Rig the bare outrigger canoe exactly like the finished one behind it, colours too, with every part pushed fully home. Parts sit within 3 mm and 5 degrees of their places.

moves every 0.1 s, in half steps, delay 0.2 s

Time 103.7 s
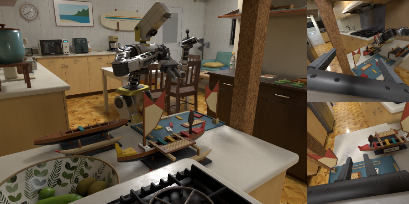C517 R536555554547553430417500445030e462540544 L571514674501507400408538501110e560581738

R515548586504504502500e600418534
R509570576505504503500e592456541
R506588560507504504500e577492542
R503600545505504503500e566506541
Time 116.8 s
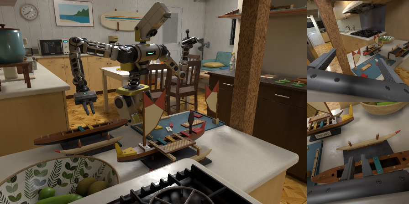C517 R423595515542561433415500447018e382513603 L571514674501507400408538501110e560581738

R571490479502536501500
R564492483499538502500
R561494488499538502500e529568427
R559496492500538500500e539546412
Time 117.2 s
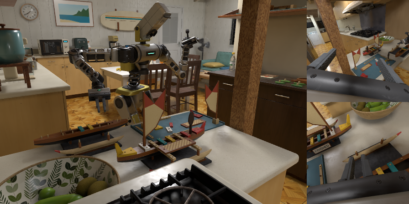C517 R440589509523561425404501471018e380532600 L571514674501507400408538501110e561581739

R557498495502538501500e552520396
R555500500502538501500e566494388
R554500505500538500500e580468384
R552502508499538502500e596448384
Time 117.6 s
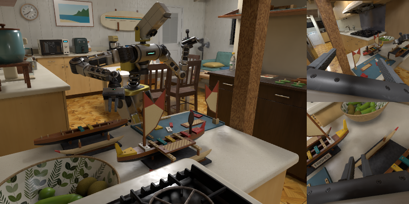C517 R453588507501561421400501499018e389543582 L571514674501507400408538501110e560581738

R552504513500538500500e608448395
R554506518502538501500
R556506522502538501500
R556508526500538500500
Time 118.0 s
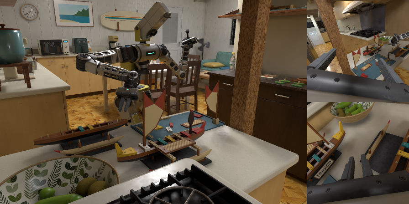C517 R465588509479561424404500527018e408534558 L571514674501507400408538501110e560581738

R556510531500538500500
R557514533501538498500
R558520536501538498500
R556532540500536500500
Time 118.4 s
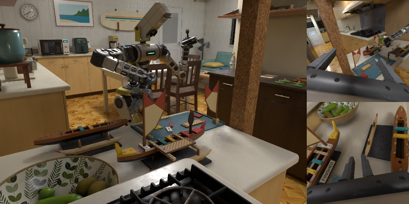C517 R477590515458561433415500553018e435527545 L571514674501507400408538501110e560581738

R553546540500536500500
R541560534500532500500
R528568524501528498500
R515564515501518498500
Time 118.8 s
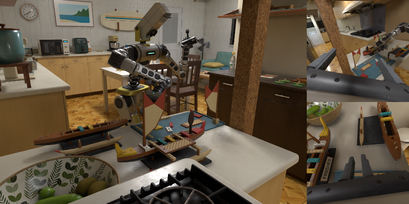C517 R489597523441561447433500574018e458530543 L571514674501507400408538501110e560581738

R506554506e526522507
R502538501
R500524500
R500512500500500500500
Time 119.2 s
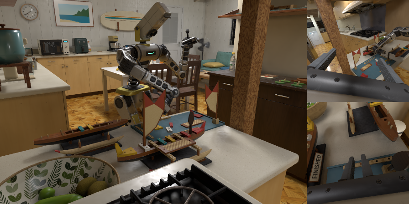C517 R493610527434561456444500583018e469538545 L571514674501507400408538501110e560581738

hold
hold
R500500500
R500502500
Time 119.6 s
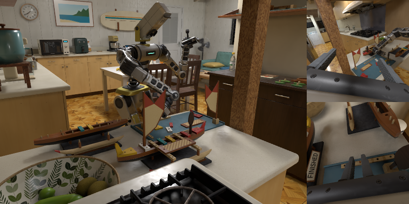C517 R493614527434561456444500583018e470539545 L571514674501507400408538501110e560581738

R497514496
R496526495
R492534493501500498500
R490534492
R492528493
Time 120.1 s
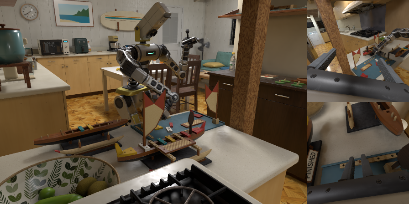C517 R493617526435562456444500583018e470541546 L571514674501507400408538501110e560581738

R495522497
R496514498
R496508498
R498504499
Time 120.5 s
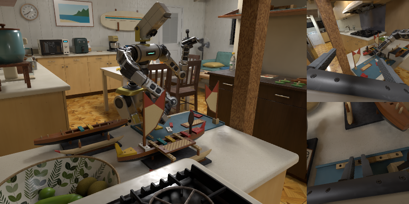C517 R491623525435562456444500583018e470544546 L571514674501507400408538501110e560581738

hold
hold
R500500500500500500482
hold
hold
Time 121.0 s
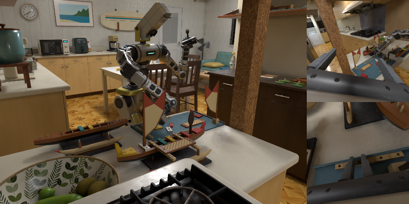C517 R491624525435562456444500583018e470544546 L571514674501507400408538501110e560581738

hold
R500498500
R500486500
R499470497
R493462487
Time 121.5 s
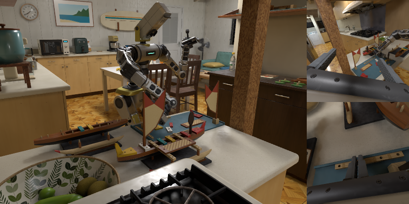C517 R491624525435562456444500583005e470544546 L571514674501507400408538501110e560581738

R484458475
R473458458
R461460442e457470490
R447462434e448470492
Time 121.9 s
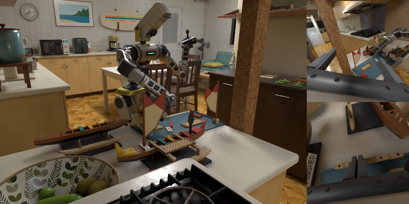C517 R489616522435562456444500583005e466540545 L571514674501507400408538501110e560581738

R436464433e442474493
R426464439
R419466453
R409468471
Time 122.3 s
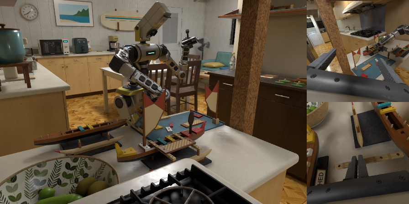C517 R478608508435562456444500583005e455534543 L571514674501507400408538501110e560581738

R402474487
R403482502
R410490510
R422500514
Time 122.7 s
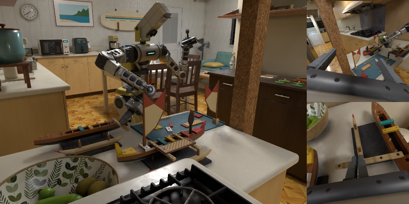C517 R459601501435562456444500583005e435531545 L571514674501507400408538501110e560581738

R437510511
R458518506
R476520503
R488514500
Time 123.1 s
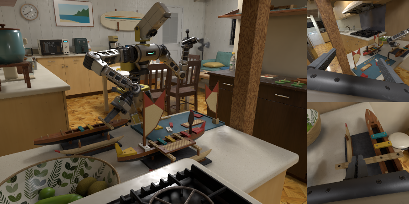C517 R442601504435562456444500583005e419532551 L571514674501506400408538501110e560581738

hold
hold
hold
R503502499
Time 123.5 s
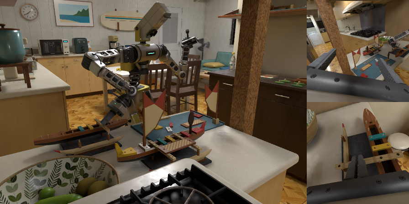C517 R438604504435562456444500583005e417532552 L571514674501507400408538501110e560581738

R505506498501500498500
R503508499
R500506500
R499506502
R500506500
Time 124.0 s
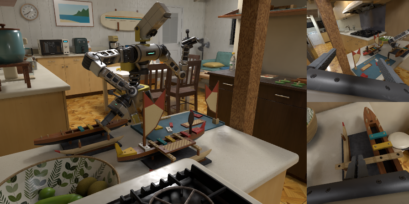C517 R439605504435563456444500583005e418532551 L571514674501507400408538501110e560581738

R500508500
R500508500
R500508500
R500510500
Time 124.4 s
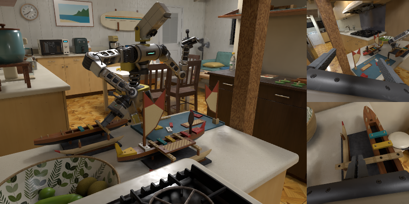C517 R439606504435563457444500583005e419532551 L571514674501507400408538501110e560581738

hold
hold
hold
R502510501
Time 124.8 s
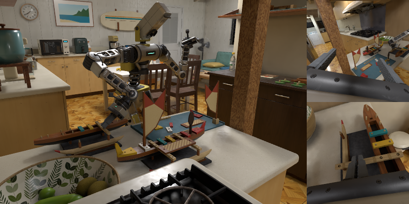C517 R439608504435563456444500583005e420532551 L571514674501507400408538501110e560581738

R502520501501500498500
R505528503505500496500
R506534506506498494500
R506534506
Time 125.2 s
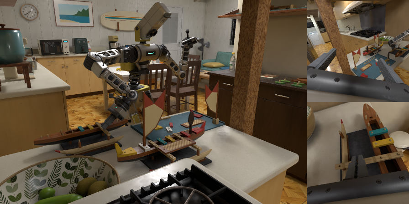C517 R439609504435562456445500583005e421533550 L571514674501506400408538501110e560581738

R506532506
R503520504507498495500
R502508501506498497500
R500506500
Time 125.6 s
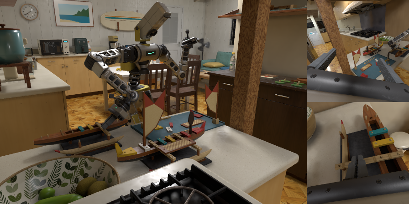C517 R439609504434561456444501583005e422533550 L571514674501506400408538501110e560581738

hold
R502504501
hold
R502504501501500498510
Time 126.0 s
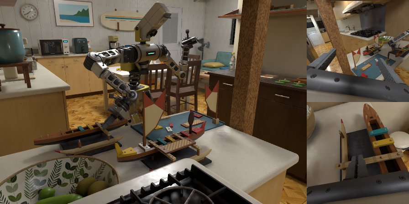C517 R439609504435562456444500583005e421533550 L571514674501506400408538501110e560581738

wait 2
R500506500
R500504500
R504492502
R509478505
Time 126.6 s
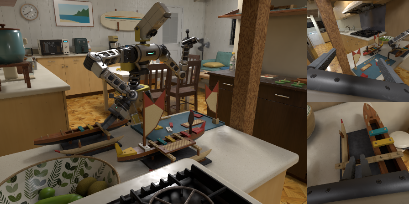C517 R439609504435563456444500583015e421533550 L571514674501506400408538501110e560581738

R517464507
R528462506
R549470506501504498500
R571480504502506496500
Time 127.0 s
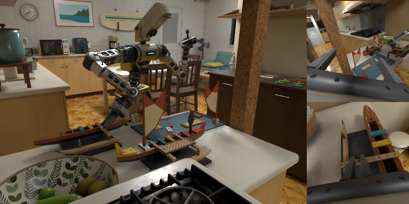C517 R440606505436563457444500583015e419532551 L571514674501507400408538501110e560581738

R586488506502508496500
R597494510503512495500
R604498514504514493500
R606500519504514493500
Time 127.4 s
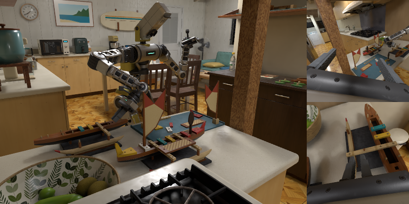C517 R455600506435565460447500585015e429531547 L571514674501507400408538501110e560581738

R605504528504516493500
R602508538504518493500
R596510550505518491500
R586510563503516490500
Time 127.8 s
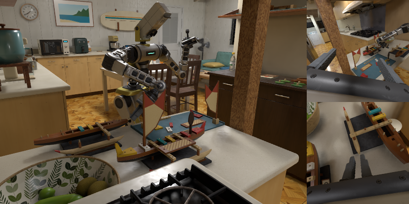C517 R478600511435569469457500590015e450533543 L571514674501507400408538501110e560581738

R574512577503516490500e560506508
R564514587503518490500e550496509
R551514594503518490500e545490509
R538516601502516492500e536494509
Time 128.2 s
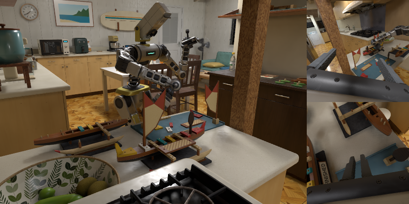C517 R497602524436574479469500595015e466535544 L571514674501507400408538501110e561581739

R526516606502516492500
R518516608502516492500
R510518606502514492500
R506520601502512492500
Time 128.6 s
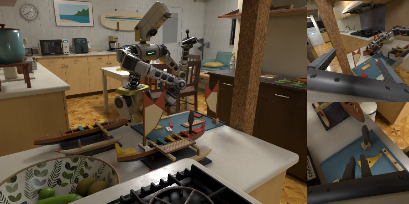C517 R506605546439578488481500598015e473535546 L571514674501507400408538501110e560581738

R500522587501510494500
R498524570500508496500e517512507
R495526547501506498500
R495522527
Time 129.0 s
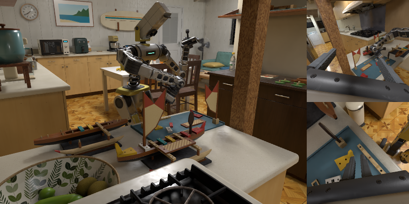C517 R507610567442581494490500599015e476539547 L571514674501507400408538501110e560581738

R495514513
hold
hold
R501500498
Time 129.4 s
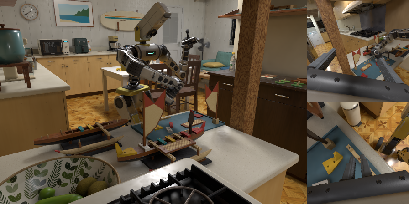C517 R506614574443582496493500600015e478541548 L571514674501507400408538501110e560581738

hold
hold
R499514497500500500503
R497528496
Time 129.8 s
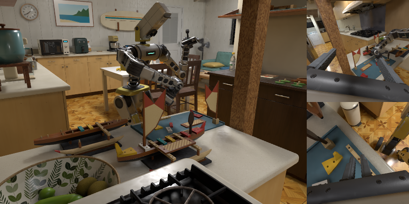C517 R506614574443582496493500600015e478541548 L571514674501507400408538501110e560581738

R493534496
R492534498
R492528498
R495522502
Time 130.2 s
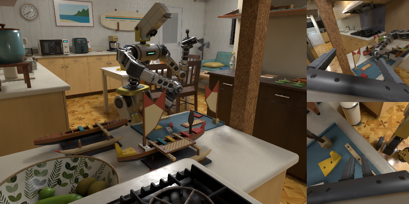C517 R505620574443582496493500600018e478543548 L571514674501507400408538501110e560581738

R496514500
R498508499
hold
hold
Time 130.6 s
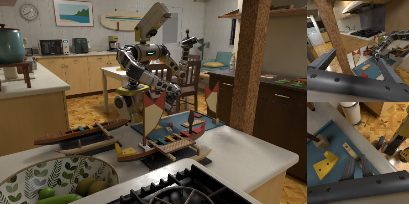C517 R504624574443582496493500600018e478546549 L571514674501507400408538501110e560581738

hold
R500500500500500500482
hold
hold
hold
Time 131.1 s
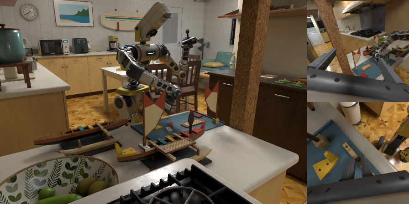C517 R504624574443582496493500600005e478546549 L571514674501507400408538501110e560581738

R500492500
R500478500
R498458499500498500500
R495440497500496500500
R484428491500490500500
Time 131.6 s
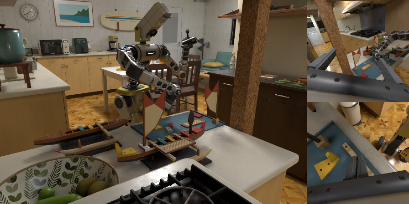C517 R504622574443582496493500600005e477545549 L571514674501507400408538501110e560581738

R468422483500484500500e461454483
R452426471500478500500e452440483
R433438463499472502500e436442483
R421454457501470503500e414464487
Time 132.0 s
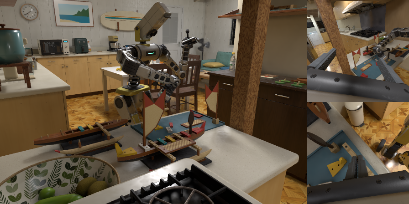C517 R501607572444582491485500599005e471537545 L571514674501506400408538501110e560581738

R414468448501468503500e396478493
R413478443500466500500
R415484439499464502500
R417488439499464502500
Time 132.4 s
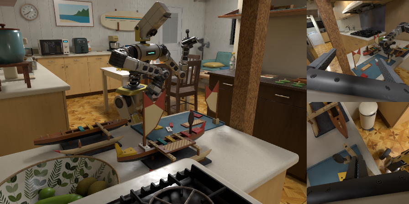C517 R485597562447582479464500593005e453528543 L571514674501506400408538501110e560581738

R419492435499464502500
R420492433500464500500
R422494434500464500500
R425496434500462500500
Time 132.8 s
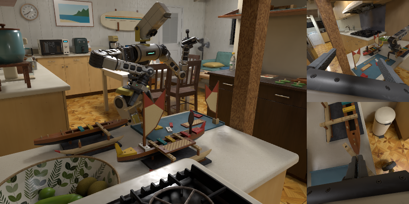C517 R467594549454582466440500580005e425529548 L571514674501506400408538501110e560581738

R424498431499462502500
R424498431499464502500
R427498430498464499500e425506600
R428500428498462499500e443502592
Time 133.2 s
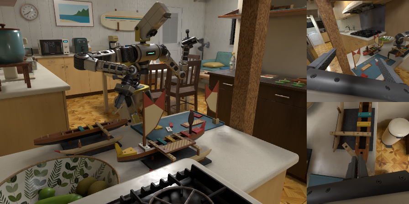C517 R450593534465582455421500561005e399534567 L571514674501506400408538501110e560581738

R430502428500462500500e459496575
R432500424499462502500e474494556
R436502421498464499500e483492539
R440504419500464500500e493492517
